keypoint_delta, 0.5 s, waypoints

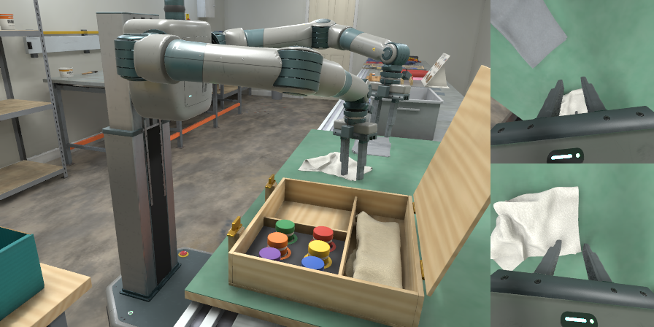R 342 430 1084, 4 100 -6, 60 -7 -80, 49. L 470 334 1229, -6 100 -6, 67 0 -74, 40. Base. Camera 447, 0 35 94, 100 -1 0

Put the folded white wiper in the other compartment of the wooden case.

R486502511494500502505500499 L500500500 B500500500
